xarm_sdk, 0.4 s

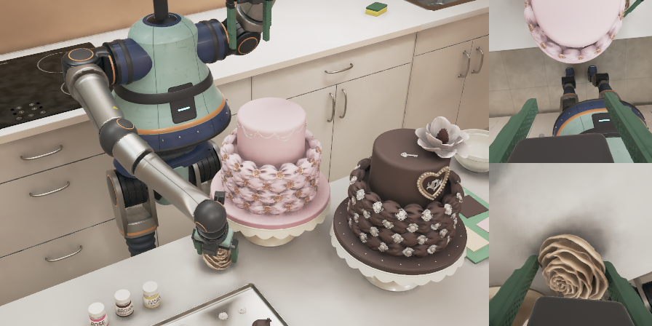R 507 -102 932, -40 26 -88, -69 -71 10, 75. L 335 93 1378, 0 0 -100, 0 -100 0, 80. Camera 1537 -628 1970, -72 42 -56, 51 86 -1
right.set_servo_cartesian([506.9, -101.6, 932.1, 173.3, 27.5, -47.2])
right.set_gripper_position(793)
left.set_servo_cartesian([334.9, 93.2, 1378.3, 180.0, 0.0, 0.0])
left.set_gripper_position(850)

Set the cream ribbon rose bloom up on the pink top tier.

right.set_servo_cartesian([507.1, -140.3, 972.1, 173.4, 27.4, -47.7])
right.set_gripper_position(742)
left.set_servo_cartesian([334.9, 93.1, 1378.3, 180.0, 0.0, 0.0])
